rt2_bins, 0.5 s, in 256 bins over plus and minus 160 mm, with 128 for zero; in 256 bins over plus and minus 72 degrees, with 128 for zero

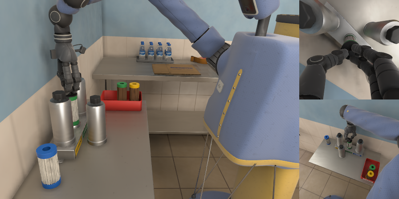R 783 -39 204, 0 0 -100, -58 81 0, 4, tips 0 -13 176, 15 15 177, -15 12 178. Base. Camera 583 807 511, -13 -91 -39, -99 12 5

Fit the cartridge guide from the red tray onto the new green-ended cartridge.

0 129 128 129 128 128 128 235 128 119 131 128 136 130 128 136 130 128 128 128
